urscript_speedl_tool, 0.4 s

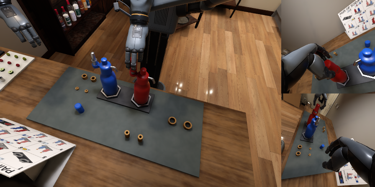R -447 397 527, 0 100 -1, 68 -1 -73, 30, tips 17 24 124, 26 70 124, 6 70 125, -13 40 67. L -17 401 426, -1 100 0, 10 0 99, 48, tips 17 -14 124, 26 -79 124, 6 -79 125, -13 -40 67. Base. Camera 704, 3 83 55, 100 -4 0

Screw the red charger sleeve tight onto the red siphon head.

speedl(in_tool([0.000, 0.000, 0.000, 0.00, 0.00, 0.00]), a=5) # right
rq_move(175) # right
set_thumb([0.000, 0.000, 0.000]) # right
set_index([0.000, 0.000, 0.000]) # right
set_middle([0.000, 0.000, 0.000]) # right
set_ring([0.000, 0.000, 0.000]) # right
speedl(in_tool([0.000, -0.002, -0.001, 0.00, -0.01, -1.78]), a=5) # left
rq_move(126) # left
set_thumb([0.000, 0.000, 0.000]) # left
set_index([0.000, 0.000, 0.000]) # left
set_middle([0.000, 0.000, 0.000]) # left
set_ring([0.000, 0.000, 0.000]) # left
set_base([0.000, 0.000, 0.000])
